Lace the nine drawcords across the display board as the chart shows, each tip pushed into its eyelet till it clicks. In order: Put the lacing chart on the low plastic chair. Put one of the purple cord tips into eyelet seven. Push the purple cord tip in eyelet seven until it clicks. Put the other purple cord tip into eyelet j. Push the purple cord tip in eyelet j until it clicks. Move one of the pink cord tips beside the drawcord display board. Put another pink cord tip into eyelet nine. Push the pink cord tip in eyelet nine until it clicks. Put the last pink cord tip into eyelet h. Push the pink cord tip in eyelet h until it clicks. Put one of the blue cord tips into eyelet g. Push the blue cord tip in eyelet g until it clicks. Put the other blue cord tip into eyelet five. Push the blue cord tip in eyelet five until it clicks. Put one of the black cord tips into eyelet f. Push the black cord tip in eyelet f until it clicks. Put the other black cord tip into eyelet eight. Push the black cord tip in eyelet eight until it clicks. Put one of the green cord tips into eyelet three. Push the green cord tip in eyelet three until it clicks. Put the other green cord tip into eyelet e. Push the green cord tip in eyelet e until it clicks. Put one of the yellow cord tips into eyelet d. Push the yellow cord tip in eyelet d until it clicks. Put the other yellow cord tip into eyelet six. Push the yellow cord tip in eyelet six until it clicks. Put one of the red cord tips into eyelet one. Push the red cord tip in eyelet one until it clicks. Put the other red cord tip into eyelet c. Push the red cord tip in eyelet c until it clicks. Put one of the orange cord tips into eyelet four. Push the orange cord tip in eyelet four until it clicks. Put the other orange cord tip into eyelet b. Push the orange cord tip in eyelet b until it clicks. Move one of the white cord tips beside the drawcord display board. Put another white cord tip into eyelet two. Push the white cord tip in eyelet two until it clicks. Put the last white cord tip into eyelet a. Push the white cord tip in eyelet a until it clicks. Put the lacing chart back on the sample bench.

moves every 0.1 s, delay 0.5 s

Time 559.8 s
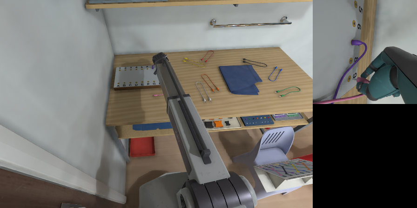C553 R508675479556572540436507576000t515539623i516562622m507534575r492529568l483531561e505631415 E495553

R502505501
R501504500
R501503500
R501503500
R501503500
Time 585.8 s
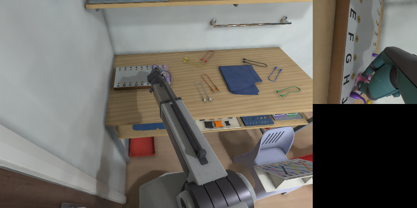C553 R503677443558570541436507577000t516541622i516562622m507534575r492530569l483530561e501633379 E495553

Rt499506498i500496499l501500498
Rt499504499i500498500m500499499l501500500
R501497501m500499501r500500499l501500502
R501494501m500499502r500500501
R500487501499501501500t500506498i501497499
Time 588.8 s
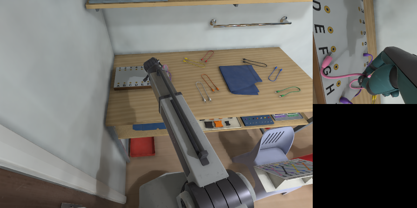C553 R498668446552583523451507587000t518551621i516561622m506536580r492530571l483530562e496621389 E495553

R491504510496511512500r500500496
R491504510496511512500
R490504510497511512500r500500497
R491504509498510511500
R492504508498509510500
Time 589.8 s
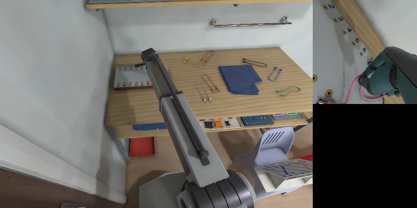C553 R485673455517598495485507599000t518551621i516562622m506536580r492528565l483530557e492620407 E495553

hold
hold
hold
hold
hold
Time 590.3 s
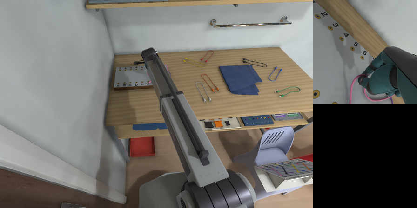C553 R483674457509599494491507599000t518551621i516562622m506536580r492528565l483530557e492620408 E495553

hold
Rm501499496
hold
hold
hold
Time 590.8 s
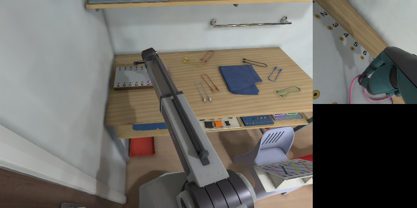C553 R483674457509599494491507599000t518551621i516562622m506536580r492528565l483530557e492620408 E495553

Rt498507496m500499497
Rt498500498i500495499m500499499r500501502l500501504
Rt497488501i499500500m500500504r500501506l500500505
Rt497481502i499502501m500501504r499502512l499501509
Rt497482502r499502510
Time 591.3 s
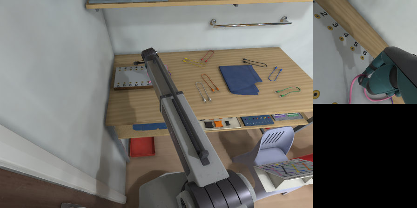C553 R483674457509599494491507599000t518551621i516562622m506536579r492528565l483530557e492620408 E495553

Rm500501503
Rm500500504r500501503l500501506
hold
Ri500501500
Rt500496500i500504501
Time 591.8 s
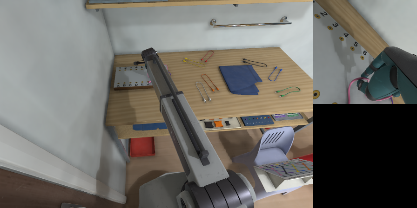C553 R483674457509599494491506599001t515534622i516563622m506537583r491531576l482531565e492620408 E495553

Rt500494500i500506501
hold
hold
hold
hold
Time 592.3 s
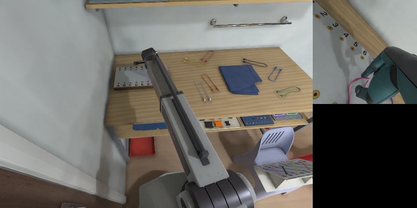C553 R483674457509599494491507599005t515530622i516565623m506536587r491531578l482532570e492620408 E495553

hold
hold
hold
hold
hold
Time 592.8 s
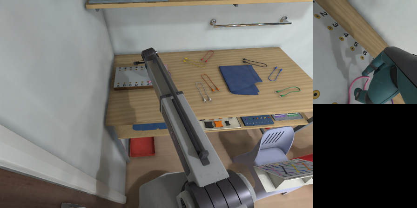C553 R483674457509599494491507599013t515525622i516569623m506536587r491531578l482532570e492620408 E495553

hold
hold
hold
hold
hold
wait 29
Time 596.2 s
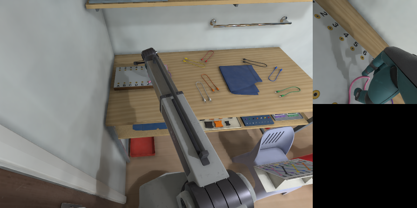C553 R483674457509599494491507599013t515525622i516569623m506536587r491531578l482532570e492620408 E495553

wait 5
R501499500500501501500
R501498499501501502500
R502498498503502503500
R502497496504502505500
R502495494506503507500
R503493492507504508500
R504487489507504508500
R504482486507503507500
R503481487504502505500
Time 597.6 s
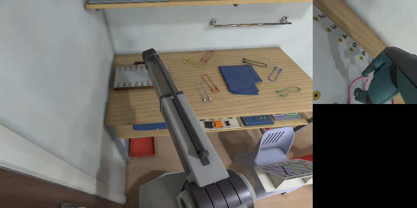C553 R483673455503600499494501600013t515525622i516569623m506536587r491531578l482532570e494620405 E495553

R502482489502501502500
R501487493
R501492496
R501496499
hold
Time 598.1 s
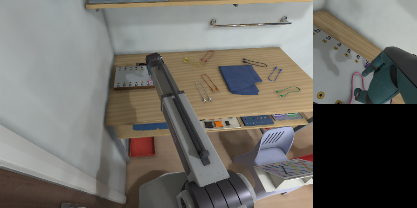C553 R484665450492599510500490599013t515525622i516569623m506536587r491531578l482532570e499618393 E495553

hold
Rt500501500i499499500
R500500500500498502500t500505500i500495499
R498499499499496503500t500504499
R495499497499494504500t501508498i501491499m500499498r500499497l501500499
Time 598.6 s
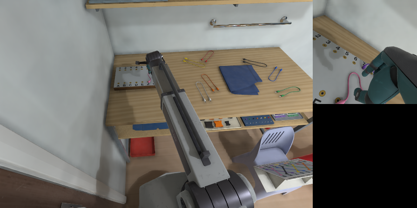C553 R484661448491599511500489599013t515525622i516569623m506536587r491531578l482532570e499614391 E495553

R493499496499492505500t500502500i500500501m501500500r500500499l500501501
R491499495498489507500t500501501m500500501
R489498495496487509500t500501500i500501500m500500501
R489497495496485510500t499500500i499500500l500500501
R488497494496485510500i500499500
R487498494495485510500
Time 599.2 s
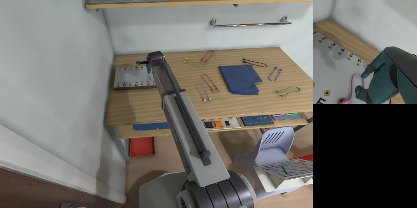C553 R481661446485599508492490599002t516532621i516562622m506536586r492531577l482532569e502614391 E495553

R488499495494486509500
R490499496495488508500
R492498497496490506500
R495499498497493504500
R497500499498496503500
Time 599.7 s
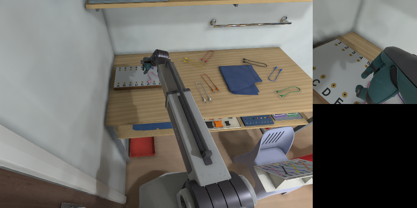C553 R474659442468595495467494594003t515531622i516564622m506536587r491531578l482532570e508614395 E495553

R499500499
R500499500499499501500
hold
hold
B500499500
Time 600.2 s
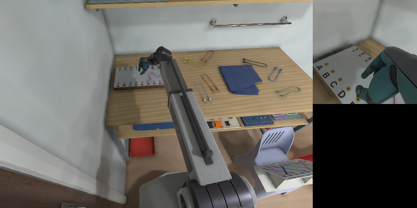C553 R469659440461590483453496588003t515531622i516564622m506536587r491531578l482532570e510616401 E495553

B503493500
B508482500
B513469500
B517458501
B521451501
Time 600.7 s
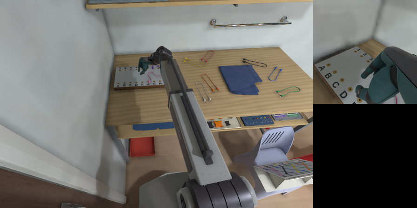C553 R469659440460590482452496588003t515531622i516564622m506536587r491531578l482532570e510615402 E495553

B523447501
B523446501
B522448500
B519454500
R500500500 B515463501
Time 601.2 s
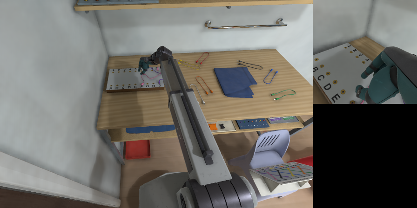C553 R478661438460590483453496588003t515531622i516564622m506536587r491531578l482532570e518618400 E495553

B510475501
B505488500
hold
R498500499
hold
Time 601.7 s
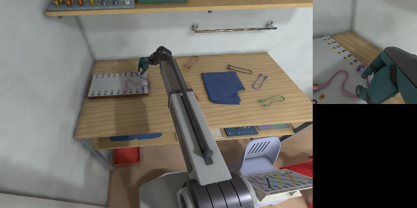C553 R475665439460590482452496588003t515531622i516564622m506536587r491531578l482532570e516621401 E495553

hold
hold
hold
R499500500499499501500
R496501499499497502500
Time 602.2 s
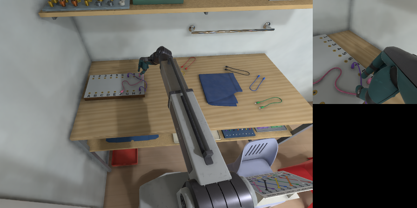C553 R473660437460590482453496588003t515531622i516564622m506536587r491531578l482532570e514617399 E495553

R493502498498495503500
R491502497496493504500
R487502497495491505500
R484503496494489505500
R483504496493488506500
R482505495493487506500
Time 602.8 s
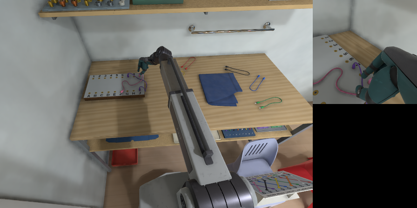C553 R472661436459589480450497587003t515531622i516564622m506536587r491531578l482532570e514618400 E495553

R481507494492487506500
R480509494492487506500
R480511493492488505500
R481514492492489504500
R484517491494492503500
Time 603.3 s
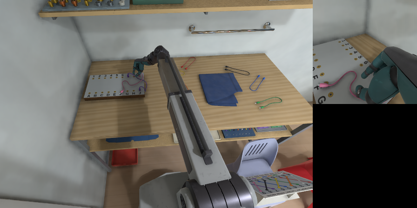C553 R463662433457582463434500576003t515531622i516564622m506536587r491531578l482532570e510623410 E495553

R488518492496495502500
R494516494
R498511496
R500506498500500500500
hold
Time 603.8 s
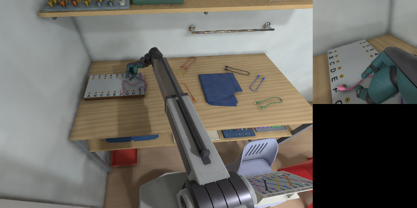C553 R452668428460571442419503559003t515531622i516564622m506536587r491531578l482532570e501633419 E495553

hold
hold
hold
R497502495
R494504489
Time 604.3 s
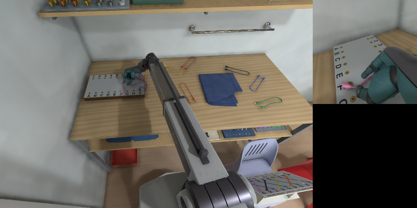C553 R449675426462569439417504556003t515531622i516564622m506536587r491531578l482532570e499638419 E495553

R491507484
R489510481500499500500
R490512483
R493511488
R496508494
R499506497
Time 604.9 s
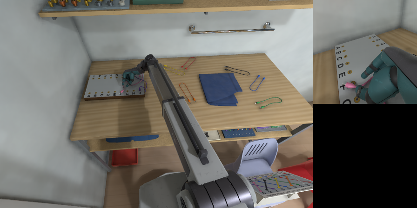C553 R447677421462569439417504556003t515531622i516564622m506536587r491531578l482532570e497640415 E495553

hold
hold
hold
hold
R501500501
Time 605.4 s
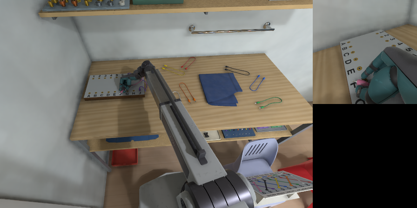C553 R443682415462569439417504555003t515531622i516564622m506536587r491531578l482532570e494644409 E495553

R501501501
hold
R500501500
R500501500t500500501
Rt499502500i500497499
Rt499504500i500495499
Rt499505500i501497499
Ri500503501
Rt499504500
Rt498504500i499504501
